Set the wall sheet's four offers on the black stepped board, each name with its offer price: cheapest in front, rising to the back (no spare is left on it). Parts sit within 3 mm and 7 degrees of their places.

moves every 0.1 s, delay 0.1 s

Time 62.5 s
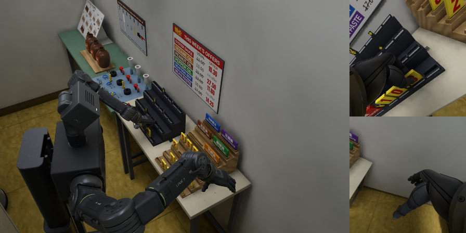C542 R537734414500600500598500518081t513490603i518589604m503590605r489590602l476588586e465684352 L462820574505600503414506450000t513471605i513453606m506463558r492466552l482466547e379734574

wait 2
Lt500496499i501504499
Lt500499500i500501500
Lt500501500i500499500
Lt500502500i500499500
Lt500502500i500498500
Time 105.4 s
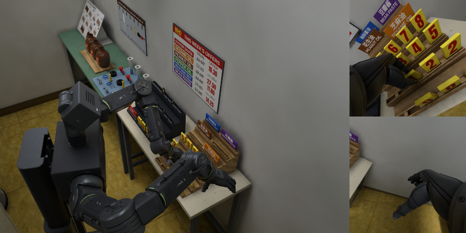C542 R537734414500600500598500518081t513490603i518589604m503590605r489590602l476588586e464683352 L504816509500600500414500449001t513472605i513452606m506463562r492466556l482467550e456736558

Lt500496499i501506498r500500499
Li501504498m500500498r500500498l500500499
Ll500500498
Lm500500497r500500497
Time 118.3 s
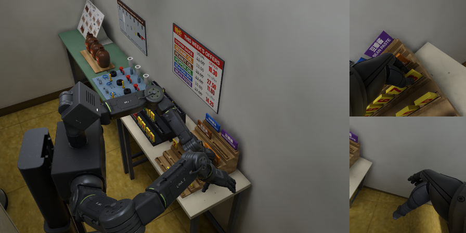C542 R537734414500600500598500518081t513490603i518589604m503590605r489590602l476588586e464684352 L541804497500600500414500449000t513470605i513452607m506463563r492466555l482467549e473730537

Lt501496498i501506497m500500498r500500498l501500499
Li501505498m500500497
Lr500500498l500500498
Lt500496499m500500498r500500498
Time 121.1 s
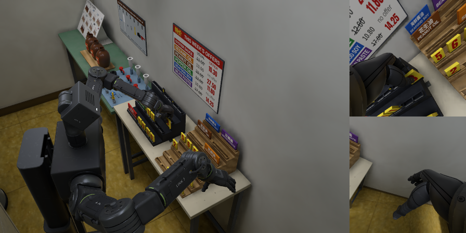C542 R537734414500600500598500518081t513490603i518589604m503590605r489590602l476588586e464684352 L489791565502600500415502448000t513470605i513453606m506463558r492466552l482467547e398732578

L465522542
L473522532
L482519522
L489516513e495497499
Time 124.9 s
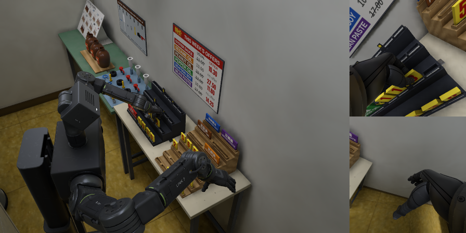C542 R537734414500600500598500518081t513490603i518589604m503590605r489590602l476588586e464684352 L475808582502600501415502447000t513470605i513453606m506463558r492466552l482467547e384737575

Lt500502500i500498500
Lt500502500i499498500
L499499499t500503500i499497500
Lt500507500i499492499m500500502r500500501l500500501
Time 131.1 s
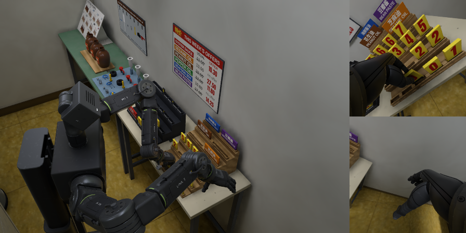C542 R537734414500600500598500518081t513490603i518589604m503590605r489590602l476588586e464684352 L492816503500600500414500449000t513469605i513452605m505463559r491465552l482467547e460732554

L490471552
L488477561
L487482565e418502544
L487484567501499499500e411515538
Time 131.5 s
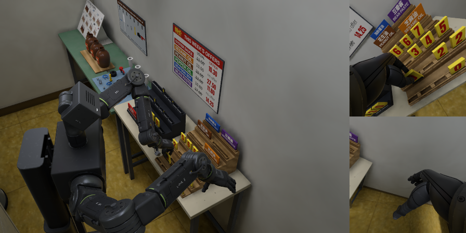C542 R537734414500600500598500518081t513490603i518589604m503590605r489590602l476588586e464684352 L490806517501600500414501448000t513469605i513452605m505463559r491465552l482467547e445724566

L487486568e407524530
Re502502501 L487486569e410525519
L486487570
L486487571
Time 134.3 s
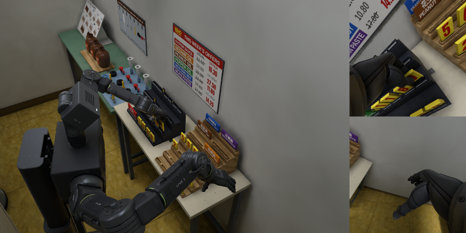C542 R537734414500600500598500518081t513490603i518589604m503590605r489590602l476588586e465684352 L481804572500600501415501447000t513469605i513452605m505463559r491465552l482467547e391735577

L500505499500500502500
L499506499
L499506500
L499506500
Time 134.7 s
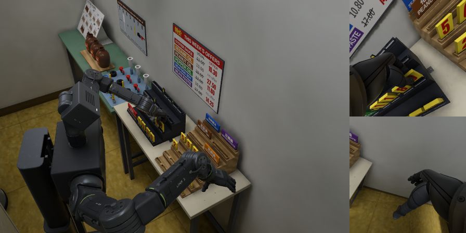C542 R537734414500600500598500518081t513490603i518589604m503590605r489590602l476588586e465684352 L481806572497600500415498447000t513469605i513452605m505463559r491465552l482467547e393734577

L499506499
L499506499
L499505499
hold
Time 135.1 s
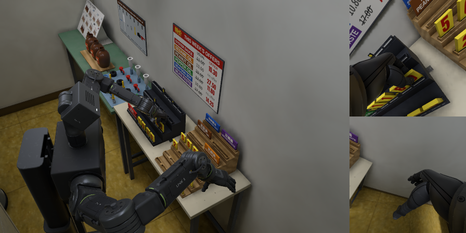C542 R537734414500600500598500518081t513490603i518589604m503590605r489590602l476588586e465684352 L481808572497600500415498447000t513469604i513452605m505463559r491465552l482467547e394734577

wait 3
Lt500498499i500502499
Lt500501500i500501500
Li500499500
L499498499t500502500i500498500
Lt500502500i500497500
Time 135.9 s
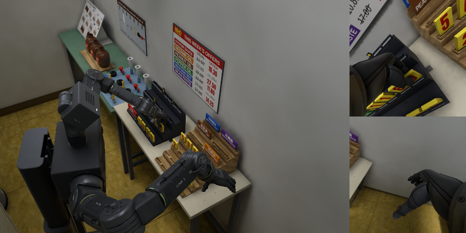C542 R537734414500600500598500518081t513490603i518589604m503590605r489590602l476588586e465684352 L481809572497600500415498447001t512471605i513451605m505463559r491465552l482467547e395734577

Lt500503500i499496500
Lt500506500i499494500m500500501r500500501l500500501
Lm500500502r500500502
Lr500501502
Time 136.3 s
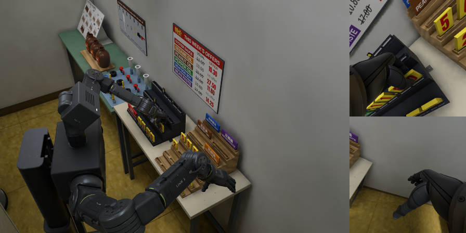C542 R537734414500600500598500518081t513490603i518589604m503590605r489590602l476588586e465684352 L481809572497600500415498447007t512475605i513447605m505463560r491466552l482467548e394734577

L500498499m500500502r500500502l500500501
L499493499499500499500l500500501
L500485499r500500501
L504475497498501498500l501500501
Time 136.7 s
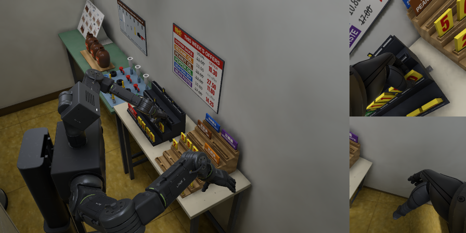C542 R537734414500600500598500518081t513490603i518589604m503590605r489590602l476588586e465684352 L481808572498600500415498447010t512477604i513445605m505463562r491466555l482467549e394734577

L511466493
L525463487498501498500r500500501
L538463479498500498500
L550469473498500498500
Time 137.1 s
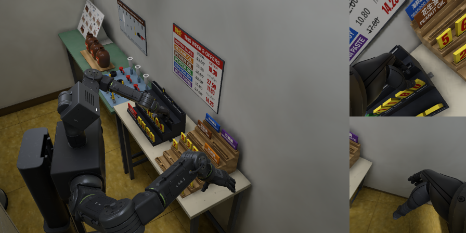C542 R537734414500600500598500518081t513490603i518589604m503590605r489590602l476588586e465684352 L486798570500600498415498448011t512477604i513444605m505463562r491466555l482467550e394734577

L557475469498500498500
L561479467498501498500e568482495
L562481466498501498500
L562481466498500498500
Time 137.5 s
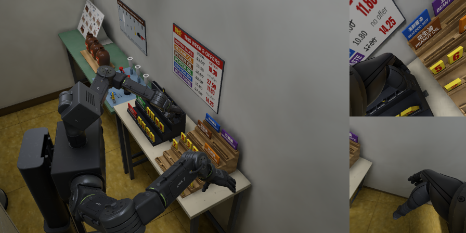C542 R537734415500600500598500518081t513490603i518589604m503590605r489590602l476588586e465684352 L504790560501600495415498448011t512477604i513444605m505463562r491466556l482467550e411730578

L562482466498500498500
L562482466498500497500
L562483466498501497500
L563483466498501497500e559491469
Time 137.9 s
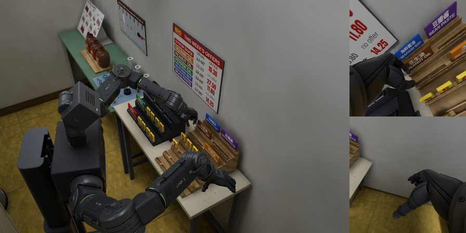C542 R537734414500600500598500518081t513490603i518589604m503590605r489590602l476588586e464684352 L524785550502600493415498448011t512477604i513444605m505463562r491466556l482467550e432725573

L563483466498500497500e558491464
L563483466498500497500
L562483467498500497500
L560484468498501497500
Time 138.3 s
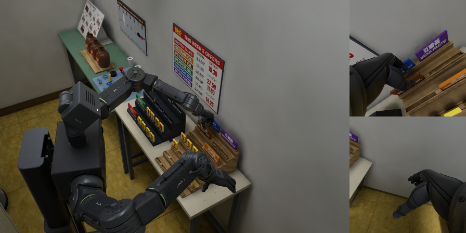C542 R537734414500600500598500518081t513490603i518589604m503590605r489590602l476588586e464684352 L544780539504599490414499449011t512477604i513444605m505463562r491466556l482467550e450722562

L557486470498500497500
L550490473
L541497478
L528503485
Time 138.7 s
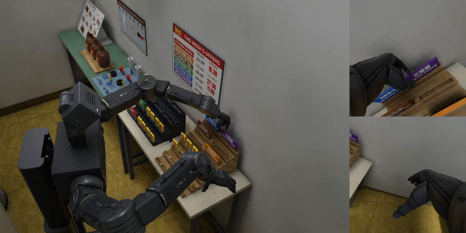C542 R537734414500600500598500518081t513490603i518589604m503590605r489590602l476588586e464684352 L562776530506599488414499449011t512477604i513444605m505463562r491466556l482467550e465723548

L517508490
L509508496
L504508499
hold
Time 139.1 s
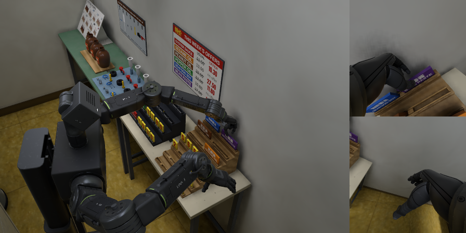C542 R537734414500600500598500518081t513490603i518589604m503590605r489590602l476588586e464684352 L569778526506599488414499449011t512477604i513444605m505463562r491466556l482467550e471726539

L499502500
hold
hold
hold
hold
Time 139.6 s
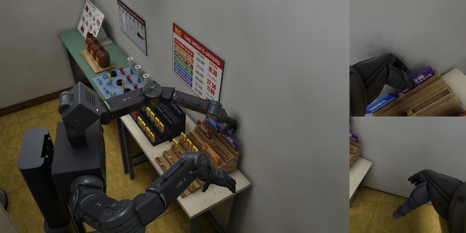C542 R537734414500600500598500518081t513490603i518589604m503590605r489590602l476588586e464684352 L569779526507599488414500449011t512477604i513444605m505463562r491466556l482467550e472727538

hold
L498500501
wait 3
L498504501
L498508502
L498514502
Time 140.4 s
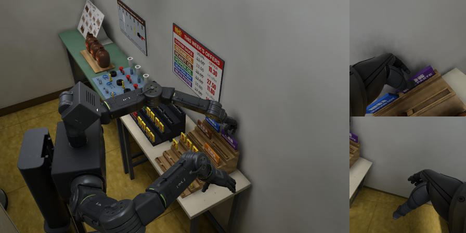C542 R537734414500600500598500518081t513490603i518589604m503590605r489590602l476588586e464684352 L569779526507599488414500449011t512477604i513444605m505463562r491466556l482467550e472727538

L498516501t500497500i500503500e502505496
L498515500t500495500i500505500e503506496
L498512500
L498508500t500495500i500505500
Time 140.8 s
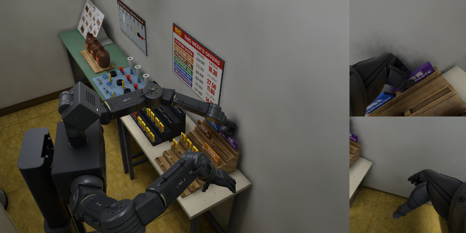C542 R537734414500600500598500518081t513490603i518589604m503590605r489590602l476588586e464684352 L569784527507599488414500449006t512474605i513447605m505463562r491466556l482467550e472729538

L498505500t500495500i500505500
Li500505500
Lt500495500i501506500
Lt500498499i500503499
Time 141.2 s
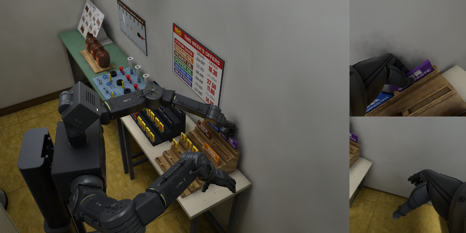C542 R537734414500600500598500518081t513490603i518589604m503590605r489590602l476588586e464684352 L569786527507599488414500449000t512470605i513452606m505463562r491466556l482467550e472730538

Lt501496499i501505498m500500499r500500498l500500499
Lm500500498l500500498
Li501504498m500500497r500500497
L499498500l500500498
L499492500
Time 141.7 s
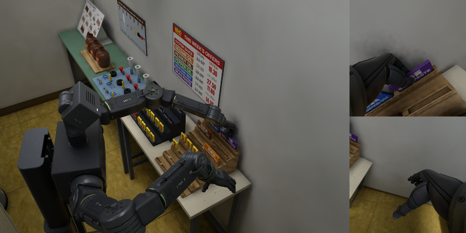C542 R537734414500600500598500518081t513490603i518589604m503590605r489590602l476588586e464684352 L569786527507599488414500449000t513470605i514453606m505463560r491466554l482467548e472730538

L498484500
L496471502501500500500
L494459504
L486449512501500500500
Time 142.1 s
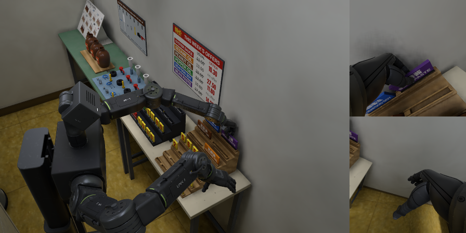C542 R537734414500600500598500518081t513490603i518589604m503590605r489590602l476588586e464684352 L569783527507599488414500449000t513470605i514453605m505463559r491466553l482467547e472728538

L478444521501500500500e480470524
L468447531
L460453539
L453463545501500501500
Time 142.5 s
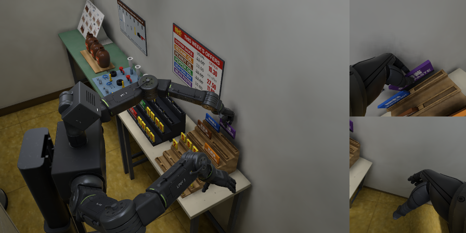C542 R537734414500600500598500518081t513490603i518589604m503590605r489590602l476588586e464684352 L563766532507599490414501449000t513470605i514453605m505463559r491466553l482467547e466719546

L450470549
L448478551501500501500e451493540
L446483552e449496537
L445486552501500501500
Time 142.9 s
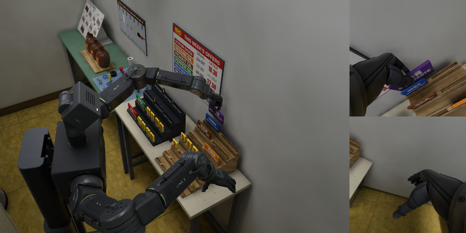C542 R537734414500600500598500518081t513490603i518589604m503590605r489590602l476588586e464684352 L549756547507599491414502448000t513470605i514453605m505463559r491466553l482467547e452715560

L445487552
L445488553
L446488553501500501500
L446488553
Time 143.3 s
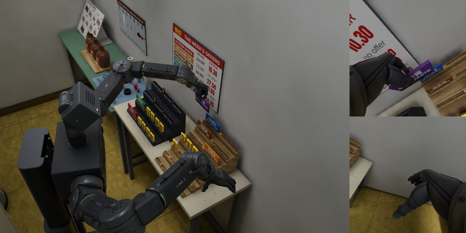C542 R537734414500600500598500518081t513490603i518589604m503590605r489590602l476588586e464684352 L532752564507599492414502448000t513470605i514453605m505463559r491466553l482467547e434716570

L446488553501499501500i500503499m500500499r500499499
L445489553
L445489553501499501500
L445490553
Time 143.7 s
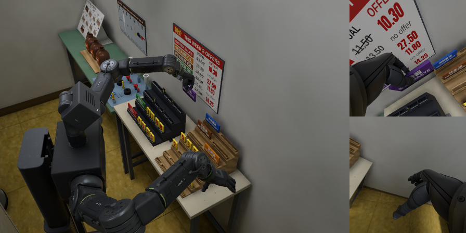C542 R537734414500600500598500518081t513490603i518589604m503590605r489590602l476588586e464684352 L516748581507600493415502448000t513470605i513452605m505463559r492465552l482467547e418720576

L445491553501500501500
L446495553501500501500
L446498552502500501500
L446503552
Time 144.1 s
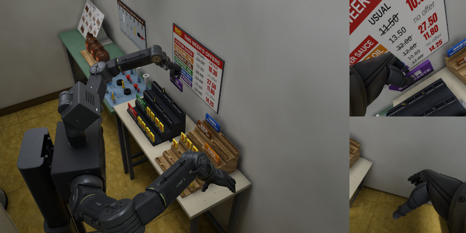C542 R537734415500600500598500518081t513490603i518589604m503590605r489590602l476588586e464684352 L499745598506600494415502448000t513470605i513452605m505463558r492465552l482467547e405725578

L446507551
L447515551
L449522549
L452532546
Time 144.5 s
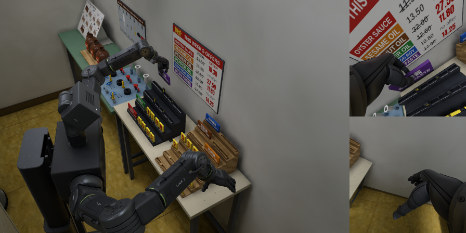C542 R537734415500600500598500518081t513490603i518589604m503590605r489590602l476588586e465684352 L482748615506600495415502448000t513470605i513452605m505463558r492465552l482467547e395729577

Re501499501 L456540542e481515496
L462549536
L468556530
L475562522
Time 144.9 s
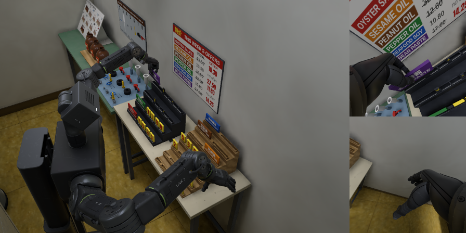C542 R537734415500600500598500518081t513490603i518589604m503590605r489590602l476588586e465684352 L468759629506600495415502448000t513470605i513452605m505463558r492465552l482467547e388734576

L481563516
L487557510
L491549506501499500500
L495537503
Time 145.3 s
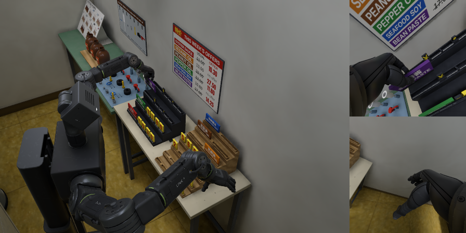C542 R537734415500600500598500518081t513490603i518589604m503590605r489590602l476588586e465684352 L462779636505600494415502448000t513470605i513452605m505463558r492465552l482467547e386736575

L497526501
L498516500
L499510499
hold
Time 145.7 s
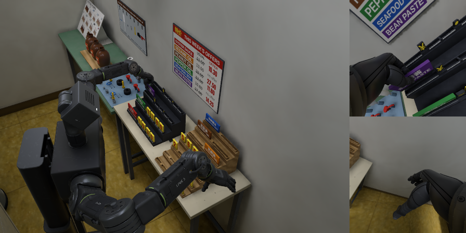C542 R537734415500600500598500518081t513490603i518589604m503590605r489590602l476588586e465684352 L461790637506600495415502447000t513470605i513452605m505463558r492465552l482467547e386736576

hold
hold
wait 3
L500498498
L500498497
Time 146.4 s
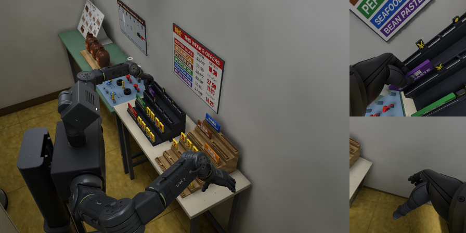C542 R537734415500600500598500518081t513490603i518589604m503590605r489590602l476588586e465684352 L461791637506600495415502447000t513470605i513452605m505463558r492465552l482467547e386736576

hold
hold
hold
hold
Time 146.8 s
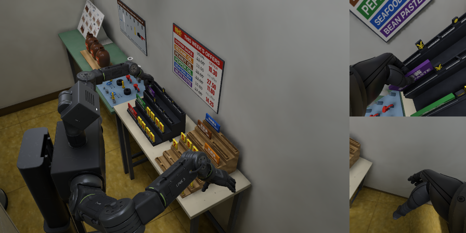C542 R537734415500600500598500518081t513490603i518589604m503590605r489590602l476588586e465684352 L461791636506600495415502447000t513470605i513452605m505463558r492465552l482467547e386736576

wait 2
L499498499500501501500
L499498499499501503500
L500499500498501505500
L500499500497501506500
L500500500497501506500
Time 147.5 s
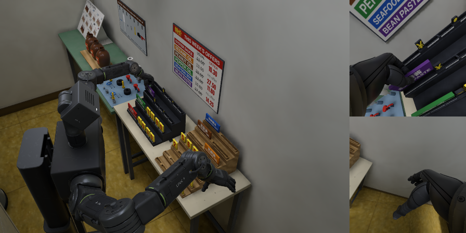C542 R537734415500600500598500518081t513490603i518589604m503590605r489590602l476588586e465684352 L461791636502600494414499448000t513470605i513452605m505463558r492465552l482467547e387736576

L499502499
L499504499
L499505498
L500504498
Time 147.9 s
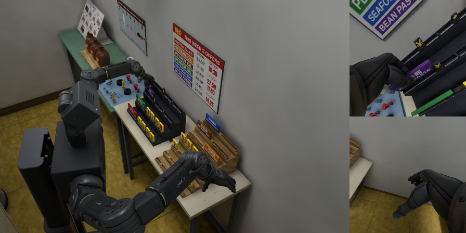C542 R537734415500600500598500518081t513490603i518589604m503590605r489590602l476588586e465684352 L461792637498600491414494449000t513470605i513452605m505463558r492465552l482467547e390735577

L500504498
L500504498499500499500
L499504499498500498500
L498504500497500498500
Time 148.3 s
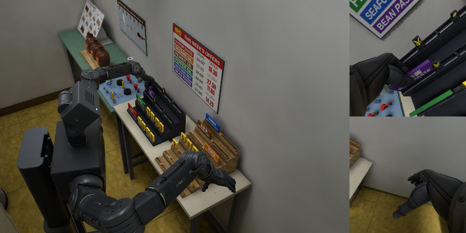C542 R537734415500600500598500518081t513490603i518589604m503590605r489590602l476588586e465684352 L461794636498600491414494449000t513470605i513452605m505463558r492465552l482467547e391735577

L498504501497500498500
L498504501497500498500
L498504501497500498500
L498503500
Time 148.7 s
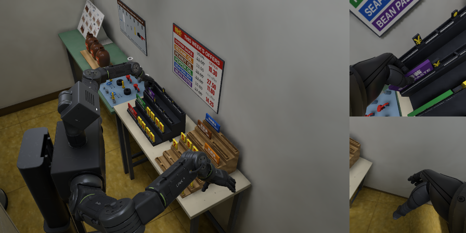C542 R537734415500600500598500518081t513490603i518589604m503590605r489590602l476588586e465684352 L461796637500599487414494449000t513470605i513452605m505463558r492465552l482467547e393734577

hold
hold
L499499499
Lt499496498
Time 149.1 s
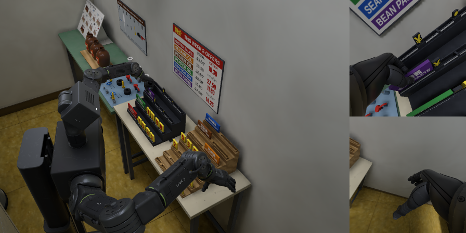C542 R537734415500600500598500518081t513490603i518589604m503590605r489590602l476588586e465684352 L461797637501599486414494449000t513470605i513452605m505463558r492465552l482467547e394734577

hold
hold
Lt500498500i500502500
L499498499t501500501i500501500
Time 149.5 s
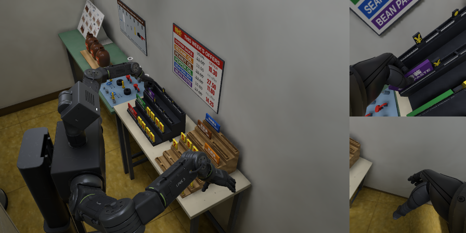C542 R537734415500600500598500518081t513490603i518589604m503590605r489590602l476588586e465684352 L461797637501599486414494449000t512470604i513452605m505463558r492465552l482467547e394734577

Lt501501501i500499500
Lt501502500i500498499
Lt500502500i500497500
Lt500503500i500497500
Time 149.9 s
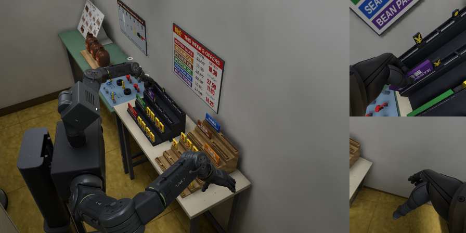C542 R537734415500600500598500518081t513490603i518589604m503590605r489590602l476588586e465684352 L461797637501599486414494449001t513471605i513451605m505463558r492465552l482467547e394734577

Lt500506499i499494500m500500502r500500501l500500501
Lr500501502
Lm500501503r500501503
L499497498t500501500m500500502l500500501
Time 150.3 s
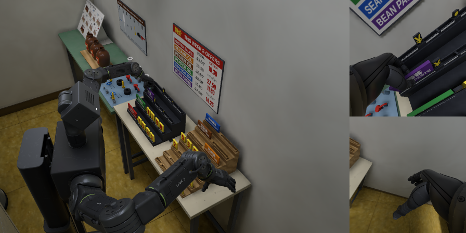C542 R537734415500600500598500518081t513490603i518589604m503590605r489590602l476588586e465684352 L461797637501599486414494449009t513476604i513446605m505463560r492466553l482467548e394734577

L499491498r500500502l500500501
L500484497501500500500m500500501
L501475491l501500501
L504470483502500500500
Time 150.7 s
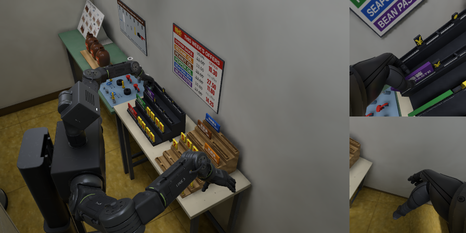C542 R537734415500600500598500518081t513490603i518589604m503590605r489590602l476588586e465684352 L461794637501599486414494449010t513477604i513445605m505463562r492466555l482467549e393734577

L508473467502500500500
L513481453502500500500l500500501
L516492440502500500500
L519500432502500500500
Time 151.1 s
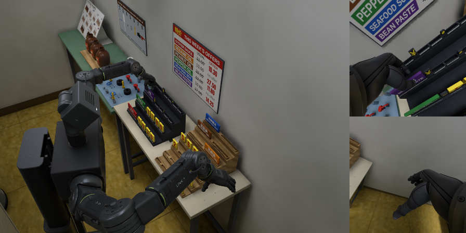C542 R537734415500600500598500518081t513490603i518589604m503590605r489590602l476588586e465684352 L464787627501599489414495449010t513477604i513445605m505464562r492466555l482467550e385736575

L520506427
L521509425501501500500
L521511424501501500500
L521511424501501500500
